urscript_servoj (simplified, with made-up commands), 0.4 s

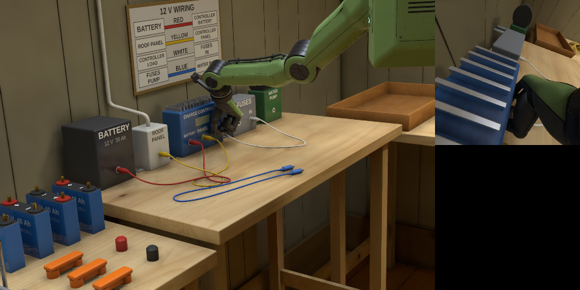R joints 37 34 43 -80 109, 529 -573 30, 32 4 -95, -55 -81 -22, 3, tips 15 34 106, 19 59 109, 7 46 63, -11 44 55. Torso joints 786. Base. Camera 250 1304 530, 15 -95 -27, -99 -13 -6
servoj([0.6420, 0.5965, 0.7534, -1.3888, 1.9103])
rq_move(246)
set_thumb([0.015, 0.034, 0.106])
set_index([0.019, 0.059, 0.109])
set_middle([0.007, 0.046, 0.063])
set_ring([-0.011, 0.044, 0.055])
set_torso([0.786])
set_base([0.000, 0.000, 0.0000])

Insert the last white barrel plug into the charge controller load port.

servoj([0.6408, 0.5949, 0.7539, -1.3885, 1.9126])
rq_move(217)
set_thumb([0.017, 0.025, 0.106])
set_index([0.017, 0.066, 0.108])
set_middle([0.007, 0.044, 0.070])
set_ring([-0.011, 0.043, 0.061])
set_base([0.000, 0.000, -0.0009])
